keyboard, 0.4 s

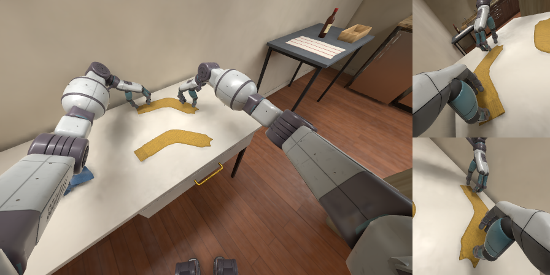R -110 560 695, -5 100 2, -88 -5 47, 50, tips 22 23 153, 30 93 155, 6 93 154. L -399 570 698, 5 100 2, -86 6 -50, 50, tips 22 -23 153, 30 -93 155, 6 -94 154. Base. Camera 746, 0 80 61, 100 0 0

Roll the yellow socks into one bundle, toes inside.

R> d1 f36 s1 L> d2 f27 w1
